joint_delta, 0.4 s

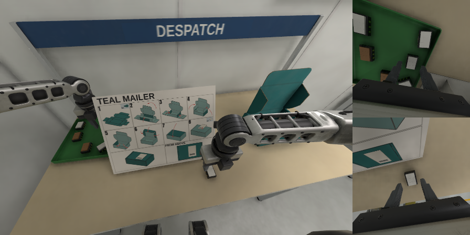R joints 71 49 -94 134 68 -86 80, 284 -148 881, 0 0 -100, 13 -99 0, 48. L joints 90 49 -109 78 94 -71 37, 509 325 882, 0 0 -100, 17 -99 0, 48. Torso joints 435. Base. Head -3 46. Camera 120 -5 1310, 70 -4 -72, -6 -100 0

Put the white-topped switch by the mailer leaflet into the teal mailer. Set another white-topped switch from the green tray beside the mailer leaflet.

R455493471468436533492500 L459489498487484537514500 B500500500 E500500
